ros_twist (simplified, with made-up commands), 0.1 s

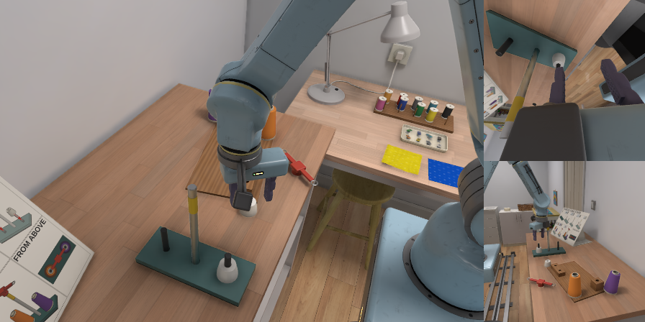R 435 79 144, -3 4 -100, -77 -64 0, 50. Camera 279 464 587, 28 -70 -65, -91 -41 6

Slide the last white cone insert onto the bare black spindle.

twist: {linear: {x: 0.054, y: -0.173, z: -0.152}, angular: {x: 0.50, y: 0.35, z: 0.05}}
gripper: {position: 0.050}
